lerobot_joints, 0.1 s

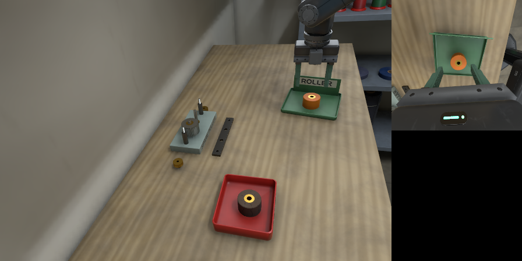R joints 15 30 98 0 52 -108, 456 -176 86, 0 0 -100, -100 -4 0, 68. Torso joints 415. Base. Camera 461 625 526, 36 -71 -61, -93 -35 -14
{"j1.pos": 15.3, "j2.pos": 30.5, "j3.pos": 97.6, "j4.pos": -0.1, "j5.pos": 51.9, "j6.pos": -107.6, "grip.pos": 62, "t1.pos": 414.8, "forward.pos": 0.0, "left.pos": 0.0, "turn_left.pos": 0.0}

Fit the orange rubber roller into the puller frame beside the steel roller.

{"j1.pos": 15.4, "j2.pos": 30.8, "j3.pos": 98.1, "j4.pos": -0.1, "j5.pos": 51.1, "j6.pos": -107.7, "grip.pos": 62, "t1.pos": 414.8, "forward.pos": 0.0, "left.pos": 0.0, "turn_left.pos": 0.0}
